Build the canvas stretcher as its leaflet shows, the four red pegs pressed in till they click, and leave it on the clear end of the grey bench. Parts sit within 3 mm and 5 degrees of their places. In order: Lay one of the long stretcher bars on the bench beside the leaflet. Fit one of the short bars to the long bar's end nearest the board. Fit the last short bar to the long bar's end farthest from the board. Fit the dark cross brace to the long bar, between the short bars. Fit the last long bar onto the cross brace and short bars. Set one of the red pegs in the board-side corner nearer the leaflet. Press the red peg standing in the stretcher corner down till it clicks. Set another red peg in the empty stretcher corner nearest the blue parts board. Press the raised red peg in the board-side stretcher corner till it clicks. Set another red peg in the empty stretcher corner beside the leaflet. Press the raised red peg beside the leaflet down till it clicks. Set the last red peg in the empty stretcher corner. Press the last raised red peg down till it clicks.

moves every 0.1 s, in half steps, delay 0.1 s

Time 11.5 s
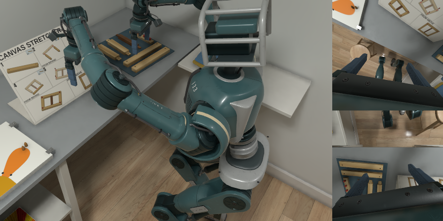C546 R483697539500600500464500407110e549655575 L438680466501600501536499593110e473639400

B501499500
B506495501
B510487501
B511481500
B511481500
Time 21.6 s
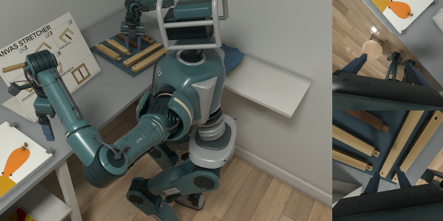C546 R472725577499600498600500490044e541669606 L429680407500600500505500600110e474659356

R539508538503580498500
R543518543503566498500
R542526542502548499500
R530528528502526499500
R514524512
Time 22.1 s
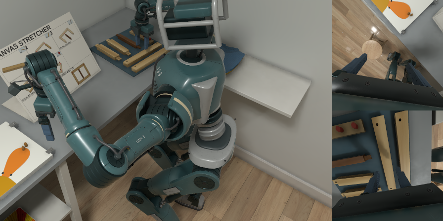C546 R482729588500600500577500437044e554678607 L429680407500600500505500600110e474659356

R502514503
R500506500
hold
hold
hold
R498514501
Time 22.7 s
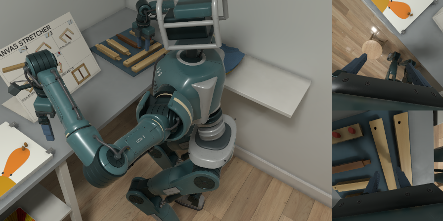C546 R483732588500600500577500436044e556680606 L429680407500600500505500600110e474659356

R500528503498502501500
R501540502
R501544502
R500538500
R500526500
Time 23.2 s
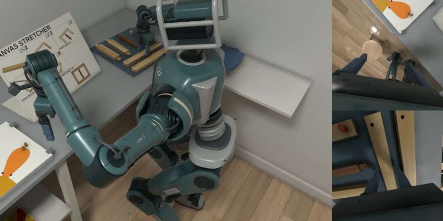C546 R483739589500600499576500435044e556682607 L429680407500600500505500600110e474659356

R500514500
hold
hold
R500500500501500502460
R500500500501500502460
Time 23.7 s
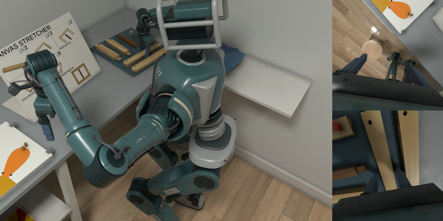C546 R482743589500600499576500435044e556682607 L429680407500600500505500600110e474659356

R500500500500500500460
R500500500500500500467
hold
hold
R500486500
R499472498
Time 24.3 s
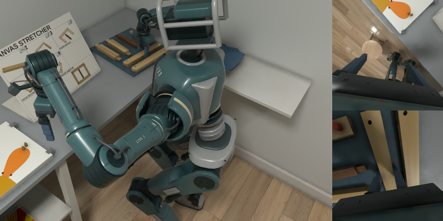C546 R482743589499600500576501435032e556682607 L429680407500600500505500600110e474659356

R497452495500498500500
R496440488499496498500
R486442463499482498500
R475456437500462500500
R472474426500440500500
